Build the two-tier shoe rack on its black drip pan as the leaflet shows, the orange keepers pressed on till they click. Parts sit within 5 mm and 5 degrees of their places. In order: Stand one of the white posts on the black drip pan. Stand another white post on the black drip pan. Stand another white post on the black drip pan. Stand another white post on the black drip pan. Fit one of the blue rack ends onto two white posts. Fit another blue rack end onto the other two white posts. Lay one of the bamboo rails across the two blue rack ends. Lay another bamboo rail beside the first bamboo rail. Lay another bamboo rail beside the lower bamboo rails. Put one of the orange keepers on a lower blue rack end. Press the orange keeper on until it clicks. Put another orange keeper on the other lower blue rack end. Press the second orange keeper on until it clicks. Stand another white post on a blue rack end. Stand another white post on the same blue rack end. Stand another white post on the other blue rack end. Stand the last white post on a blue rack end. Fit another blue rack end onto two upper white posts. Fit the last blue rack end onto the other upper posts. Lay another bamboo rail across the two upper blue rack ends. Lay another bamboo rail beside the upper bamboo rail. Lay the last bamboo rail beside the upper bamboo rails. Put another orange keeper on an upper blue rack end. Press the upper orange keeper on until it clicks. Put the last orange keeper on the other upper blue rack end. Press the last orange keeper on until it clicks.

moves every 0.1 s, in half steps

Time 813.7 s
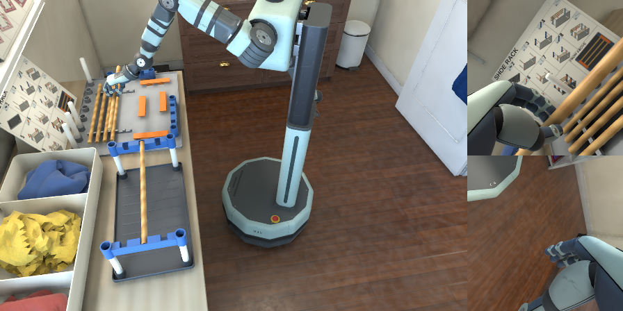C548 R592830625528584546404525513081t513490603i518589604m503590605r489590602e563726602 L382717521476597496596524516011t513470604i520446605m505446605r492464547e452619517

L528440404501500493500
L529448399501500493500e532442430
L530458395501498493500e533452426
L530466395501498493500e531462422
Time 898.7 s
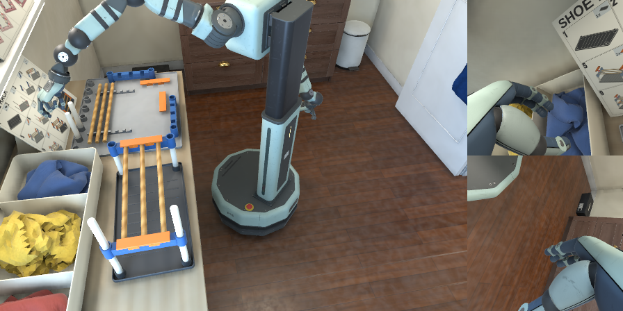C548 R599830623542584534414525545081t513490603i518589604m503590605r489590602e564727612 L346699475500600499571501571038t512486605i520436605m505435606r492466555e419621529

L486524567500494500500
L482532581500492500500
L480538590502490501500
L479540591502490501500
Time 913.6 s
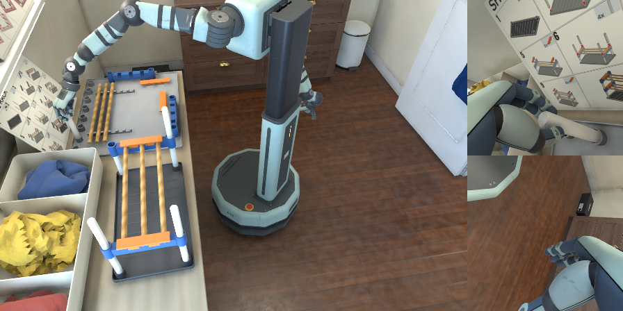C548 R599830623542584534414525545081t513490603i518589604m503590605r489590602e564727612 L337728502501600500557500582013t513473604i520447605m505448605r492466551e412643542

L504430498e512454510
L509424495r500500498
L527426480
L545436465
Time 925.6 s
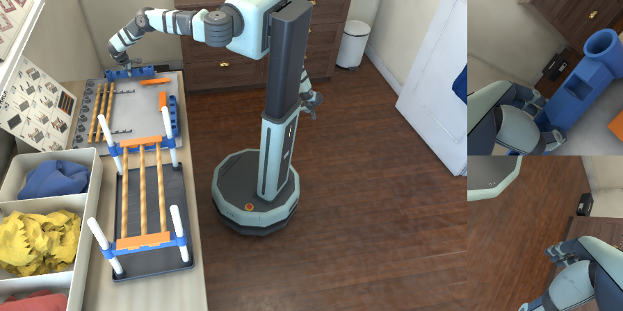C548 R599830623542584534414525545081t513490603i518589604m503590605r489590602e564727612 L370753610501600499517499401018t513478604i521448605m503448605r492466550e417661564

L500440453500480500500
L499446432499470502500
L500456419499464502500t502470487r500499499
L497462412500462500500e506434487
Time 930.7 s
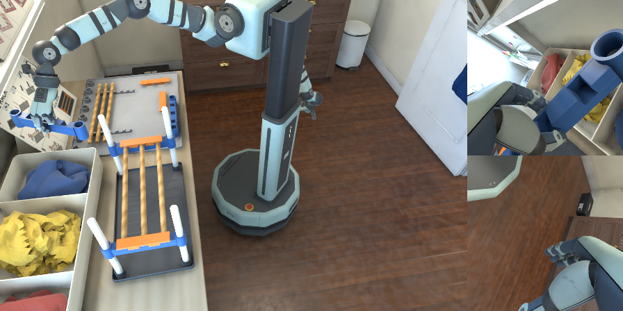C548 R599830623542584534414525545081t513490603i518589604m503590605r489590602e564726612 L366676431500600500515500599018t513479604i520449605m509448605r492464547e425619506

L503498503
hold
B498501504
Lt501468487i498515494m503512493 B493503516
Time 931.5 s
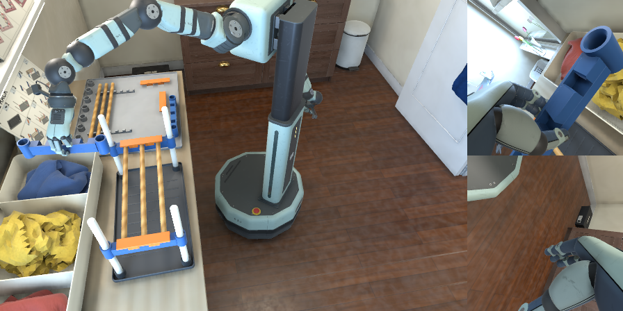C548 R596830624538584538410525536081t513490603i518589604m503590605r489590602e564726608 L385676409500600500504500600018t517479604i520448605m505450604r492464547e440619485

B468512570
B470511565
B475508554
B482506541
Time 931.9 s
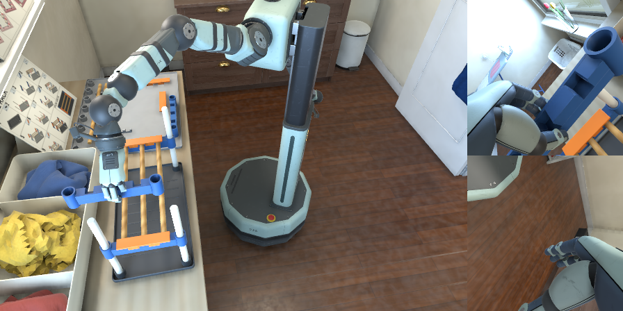C548 R592830624529584545404525516081t513490603i518589604m503590605r489590602e563726604 L431676369500600500483500599018t515479604i520448605m505449605r492464547e464619459

Lt499469487m499515493 B490503522
hold
hold
hold
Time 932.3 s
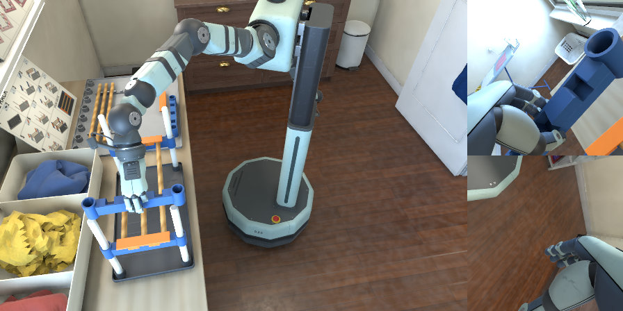C548 R591830625528584546404525512081t513490603i518589604m503590605r489590602e563726603 L440676364500600500479500598018t513479604i520448605m503448605r492464547e470619455

hold
hold
hold
Lt501470488m501516492
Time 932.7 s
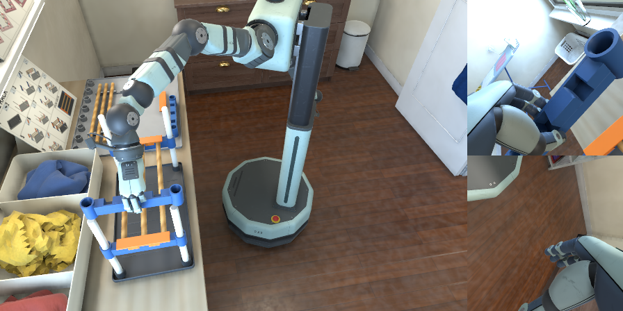C548 R591830625528584546404525512081t513490603i518589604m503590605r489590602e563726603 L440676364500600500479500598018t513479604i520448605m503448605r492464547e470619455

hold
hold
Lm503517491
L502498501
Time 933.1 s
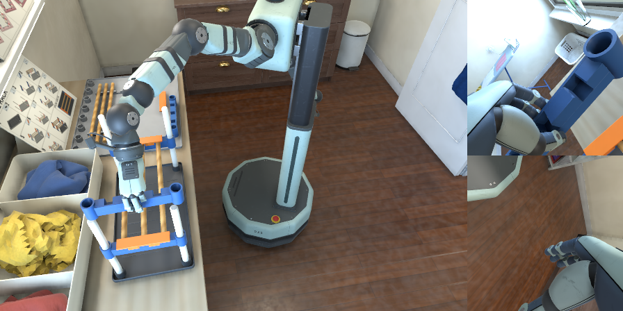C548 R591830625528584546404525512081t513490603i518589604m503590605r489590602e563726603 L440676364500600500479500598018t512479604i520448605m501449605r492464547e470619455

L496500499501502498500
L488500498500506497500
L486502499500506497500
L486500501500506497500
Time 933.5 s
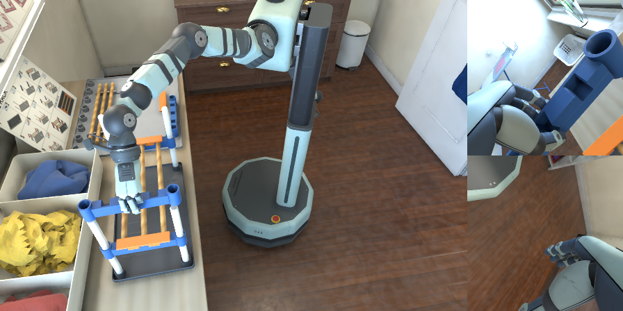C548 R591830625528584546404525512081t513490603i518589604m503590605r489590602e563726603 L438677363502600500482500598018t512479604i520448605m501449605r492464547e469622454

L492500501
Lt500469488m504517491
hold
hold
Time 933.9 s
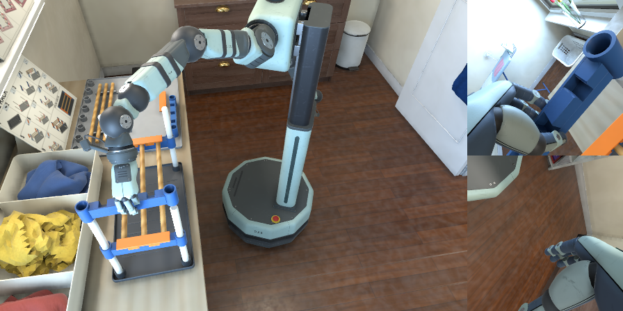C548 R591830625528584546404525512081t513490603i518589604m503590605r489590602e563726603 L437677363503600500483500599018t512480605i520449605m499450604r492464547e469623453

Lt500469487i498514495m505517490
hold
L502496504
Lt500468487m503516491
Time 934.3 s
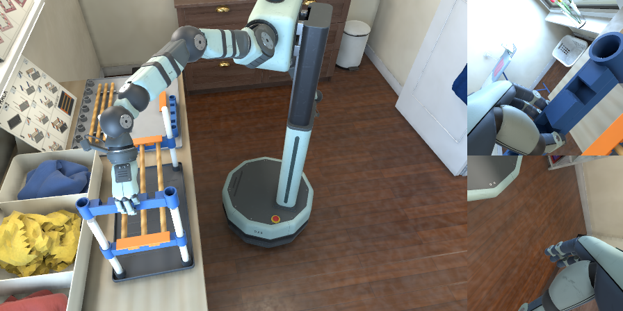C548 R591830625528584546404525512081t513490603i518589604m503590605r489590602e563726603 L437677363503600500483500599018t510480604i520450605m502450604r492464547e469623453

hold
L503496503
Lt502468487m504517490
hold
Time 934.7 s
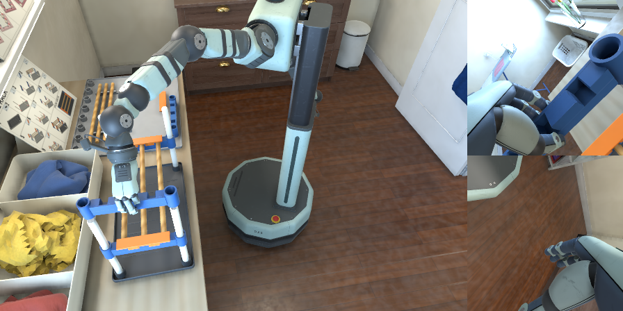C548 R591830625528584546404525512081t513490603i518589604m503590605r489590602e563726603 L437677363503600500483500599018t509480604i520450605m502449605r492464547e469623453

L502500501500498503500m502516491
L503506500501496506500t505468488i497510496m497512495
L503508500501496506500t509468488
L503506500502496504500t511468488m497515493
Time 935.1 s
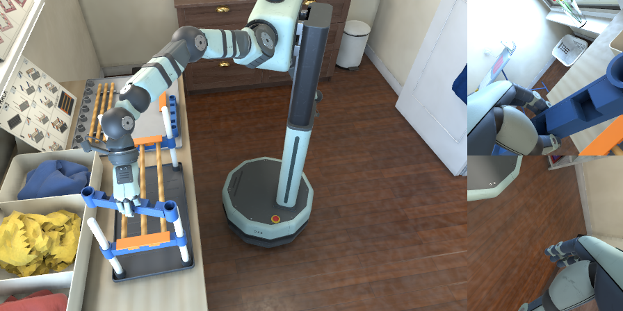C548 R591830625528584546404525512081t513490603i518589604m503590605r489590602e563726603 L437678363500600501481500598017t505479604i519451605m506447606r492464547e469623453

L502504501m498517492
L502506501
L502518504t507469488i499513495m499518491
L502532504
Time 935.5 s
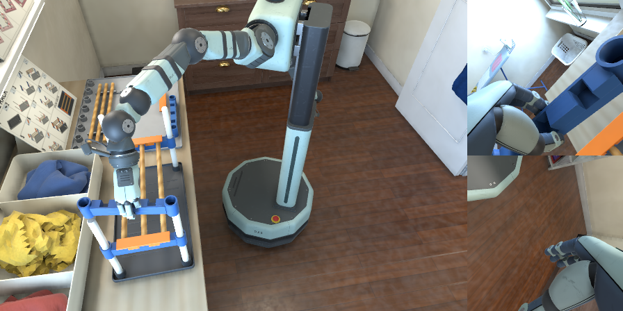C548 R591830625528584546404525512081t513490603i518589604m503590605r489590602e563726603 L436680363499600501480499598018t509478604i519449605m506447606r492464547e469624452

L503538503
L503538503t506469487m497516492
L504540501503500500500
L503540497
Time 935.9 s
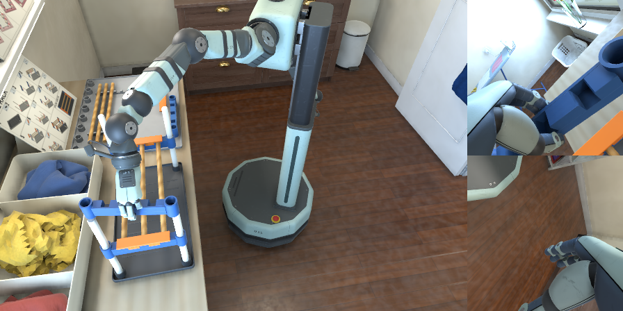C548 R592830626527585546404525512081t513490603i518589604m503590605r489590602e563726603 L436683364498600499481501598018t509479604i519450605m505448604r492464547e468626452

hold
hold
hold
hold
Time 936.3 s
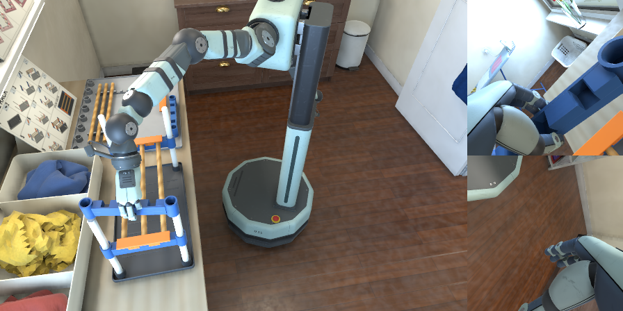C548 R592830625527585546404525512081t513490603i518589604m503590605r489590602e563726603 L436683364498600499481501598018t509479604i519450605m505448604r492464547e468626452

L504522498
L504508498504498498500
L503494497
L503480500i498513495m500515494
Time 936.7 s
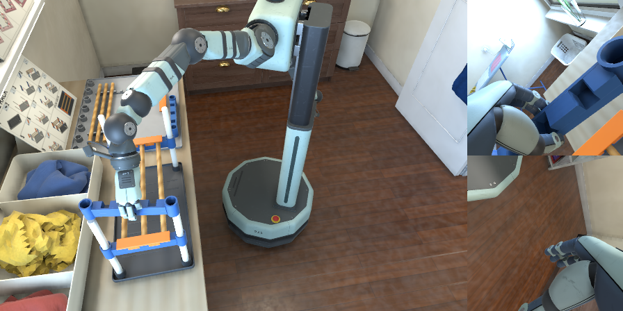C548 R591830625528584546404525512081t513490603i518589604m503590605r489590602e563726603 L436682363499600501480499598018t510479604i519449605m505448605r492464547e469625452

L502468504
L502460507
L504470508
Lt505469488i498514494m498516492
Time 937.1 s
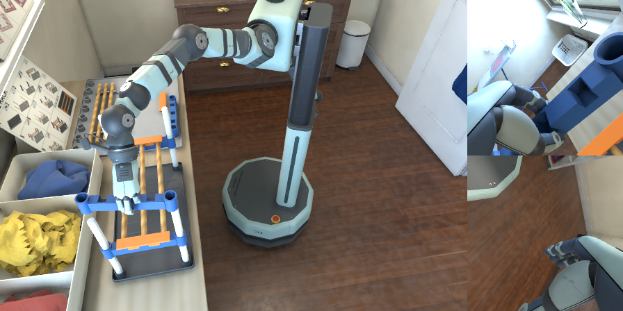C548 R591830625528584546404525512081t513490603i518589604m503590605r489590602e563726603 L436676364499600501480499598018t510479604i519449605m507448605r492464547e470622453

hold
hold
hold
L503498503499494502500
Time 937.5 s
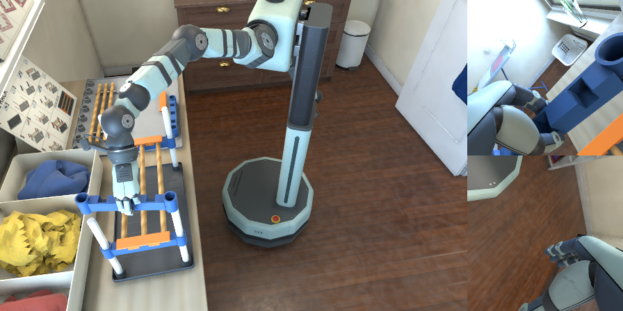C548 R591830625528584546404525512081t513490603i518589604m503590605r489590602e563726603 L436677363499600501480499598018t510479604i519449605m507448605r492464547e470622453

L503498505497490500500
L503500505497484500500
L502502504497482500500
L503502503497484500500
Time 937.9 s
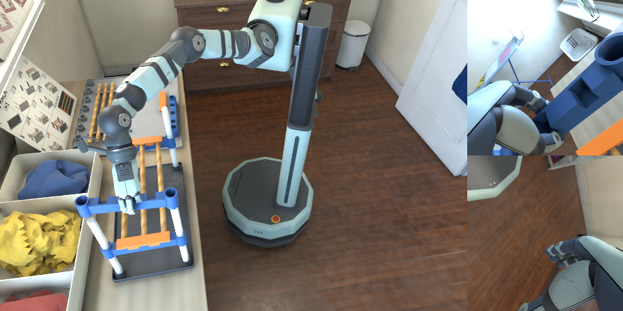C548 R591830625528584546404525512081t513490603i518589604m503590605r489590602e563726603 L437677364498600499469501595018t510479604i519449605m507448605r492464547e468624454

L503500503499488502500
L503498503499494502500
hold
hold
hold
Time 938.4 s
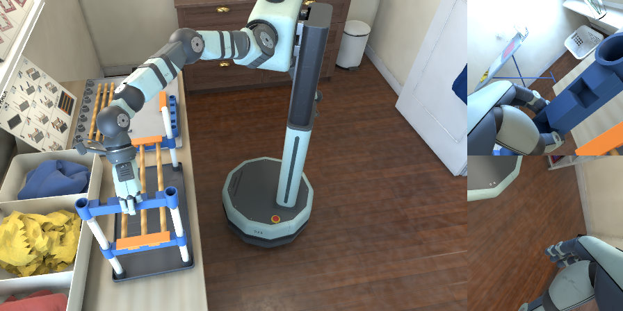C548 R591830625528584546404525512081t513490603i518589604m503590605r489590602e563726603 L437678364498600498465501594018t510479604i519449605m507448605r492464547e467625454

L502502501499500494500
L500506500499502492500i498513495m497517492
L500508500499502492500
L502508501
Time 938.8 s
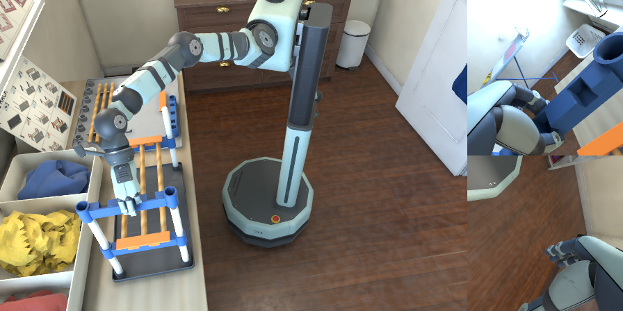C548 R591830625528584546404525512081t513490603i518589604m503590605r489590602e563726603 L436679363502600497466503594018t510479604i520449605m505448605r492464547e466628453

L503520503
L503532503
L503538503
L505540504
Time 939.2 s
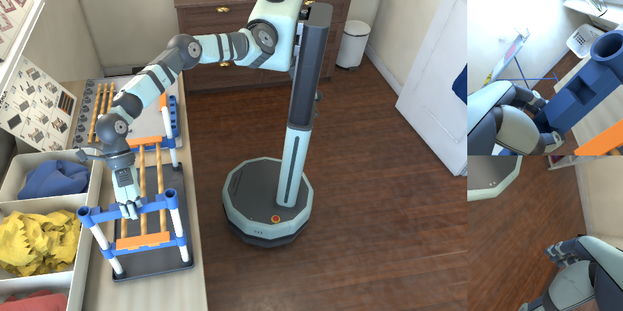C548 R591830625528584546404525512081t513490603i518589604m503590605r489590602e563726603 L436683364503600496466504594018t511479604i519449605m505448605r492464547e465629453

L506540499i498514494m499515493
L504540495
hold
hold
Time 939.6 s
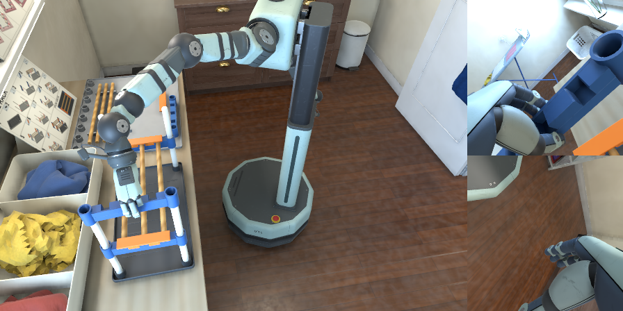C548 R592830625527585546404525512081t513490603i518589604m503590605r489590602e563726603 L436683364502600495467505594018t510480604i519450605m503449604r492464547e465630453

hold
hold
L504522495
L504508498
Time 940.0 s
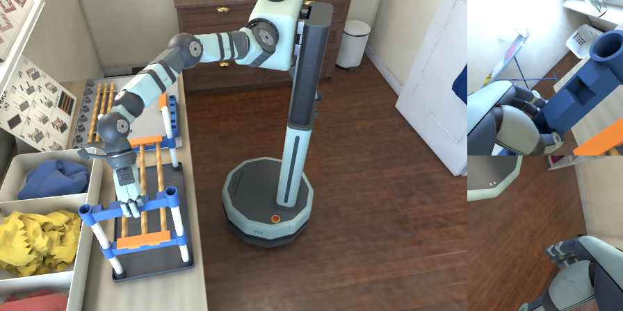C548 R592830625528584546404525512081t513490603i518589604m503590605r489590602e563726603 L437683364502600496467504594018t510480604i519450604m503449604r492464547e465630453

L503494497501498498500
L503478500
L503466505
L502460510497500500500
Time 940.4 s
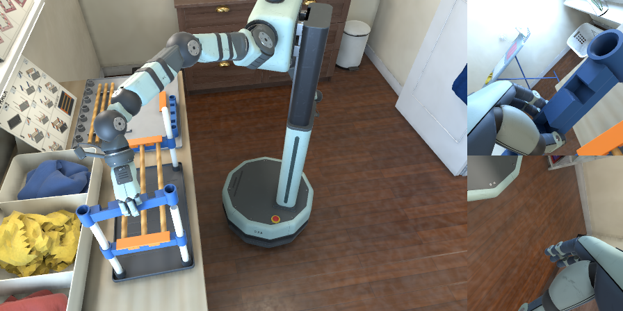C548 R591830625528584546404525512081t513490603i518589604m503590605r489590602e563727603 L437679364503600497466504594018t511480604i519450605m503449605r492464547e465627454

L504472508
L503488505
hold
hold
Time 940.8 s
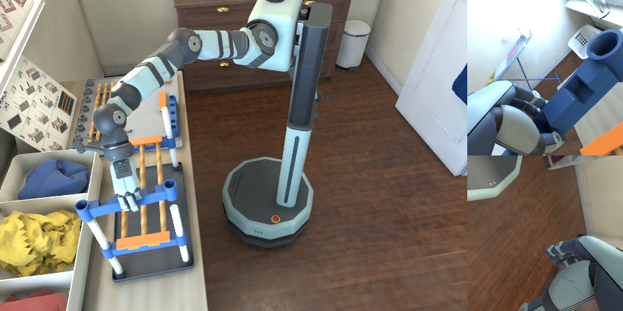C548 R591830625528584546404525512081t513490603i518589604m503590605r489590602e563726603 L437677364503600496466505594018t511480604i519450605m503449605r492464547e465626455

hold
hold
hold
L502498501500506500500
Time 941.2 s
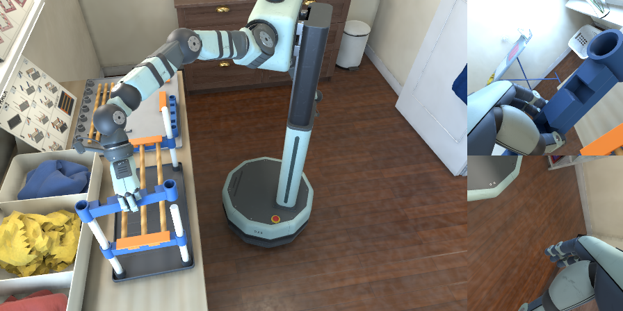C548 R591830625528584546404525512081t513490603i518589604m503590605r489590602e563726603 L437677364503600496466505594018t511480604i519450605m503449605r492464547e465626455

L501500498502514501500
L503500497503516500500
L504498498503514500500
L503498500500510500500
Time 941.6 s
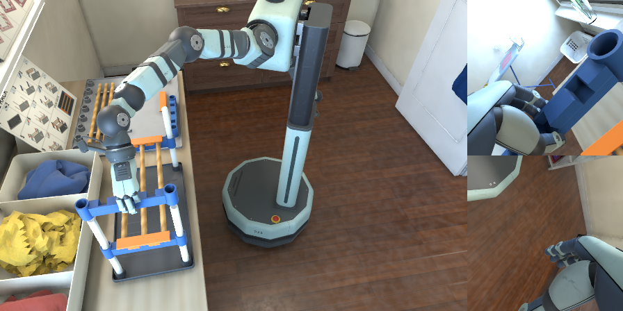C548 R591830625528584546404525512081t513490603i518589604m503590605r489590602e563726603 L437677364503600498476503597018t511480604i519450605m503449605r492464547e467624454

hold
hold
hold
L502506501
L503518500t503468488
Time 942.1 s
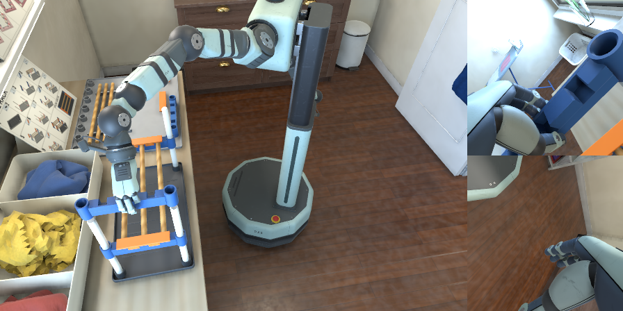C548 R591830625528584546404525512081t513490603i518589604m503590605r489590602e563726603 L436678364503600497477504597018t511480604i519450605m503449605r492464547e467624454

L506530499
L504538501
L503540503
L500534503
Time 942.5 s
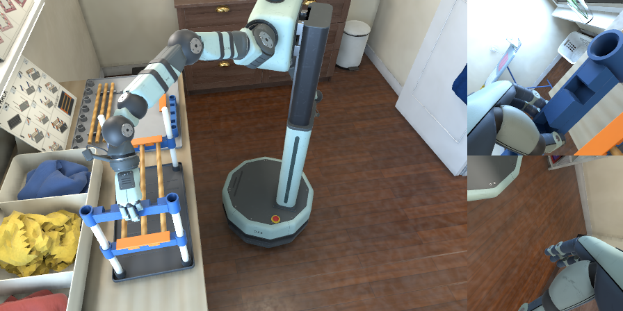C548 R591830625528584546404525512081t513490603i518589604m503590605r489590602e563726603 L437686363503600497477504597018t511480604i519450605m503449605r492464547e466626454

L502518504
L503506503
hold
hold
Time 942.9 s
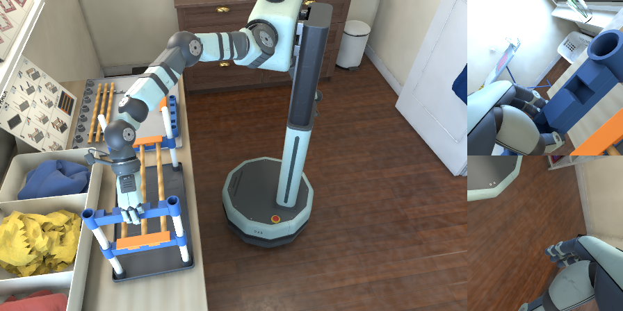C548 R591830625528584546404525512081t513490603i518589604m503590605r489590602e563726603 L437688363503600497477504597018t511480604i519450605m503449605r492464547e466627454

L502500501
hold
Lt502473491i499511496m502513494
Lt501488497i499505498m501506498
L503496503t500501500i499500500m499500500
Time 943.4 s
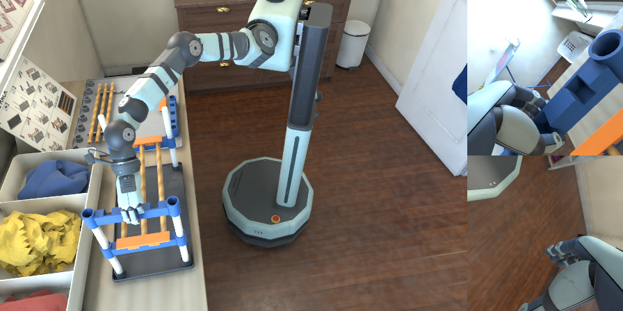C548 R591830625528584546404525512081t513490603i518589604m503590605r489590602e563726603 L437688363503600497477504597019t511480604i520449605m504449605r492464547e466628453

L502494501i500499500m498499500
L502492501i500499500
L502482501t500499500i500499500m500499500
L502468504t500501500i500498500m500498500
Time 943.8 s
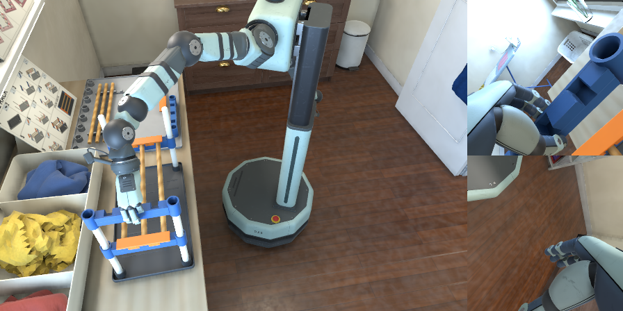C548 R591830625528584546404525512081t513490603i518589604m503590605r489590602e563726603 L437686363503600497477504597023t511483605i519447605m502447605r492464547e466627454

L499452507t501504500i500493500m500493500r500501502
L497444513500502500500t501506499i500490500m501490500r500501504
L487448531500510500500t501507500i501488500m502488500r500501504
L478462555500516500500t501505500i501490500m502491500r500501505
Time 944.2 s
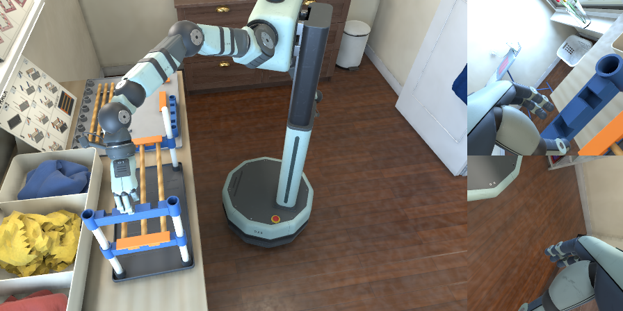C548 R591830625528584546404525512081t513490603i518589604m503590605r489590602e563726603 L435676367503600497482503598041t512489604i520436605m504435605r492465551e467621457

L472474584500522500500r500501504
L473486605500526500500t501501500r500501504e495432581
L477498616502530501500m501499500r500500502e500436588
L484508614503528500500
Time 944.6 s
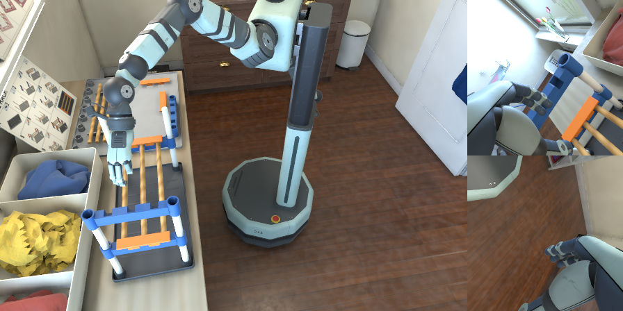C548 R591830625528584546404525512081t513490603i518589604m503590605r489590602e563726603 L429674388501600497500503600046t512491604i520432605m505432605r492466555e466608473

L487514613503528500500
L488516615501528498500
L487516616500528500500
L487516616502528501500
